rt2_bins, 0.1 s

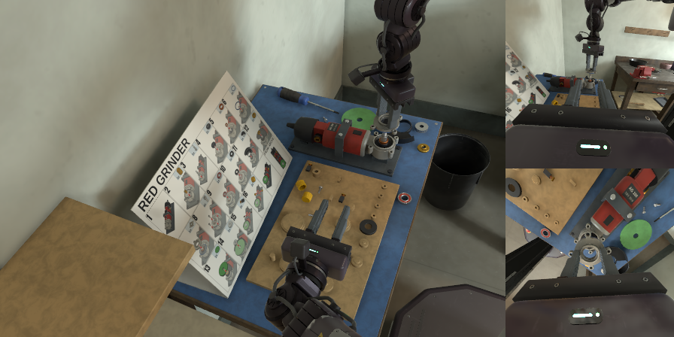R 398 -194 147, 0 0 -100, 70 -71 0, 38. L 411 149 212, 0 -100 0, -100 0 0, 30. Base. Camera 268 613 898, 36 -55 -75, -90 -43 -12

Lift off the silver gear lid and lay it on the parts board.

0 129 131 129 133 122 131 191 128 126 129 128 134 128 95 128 128 128
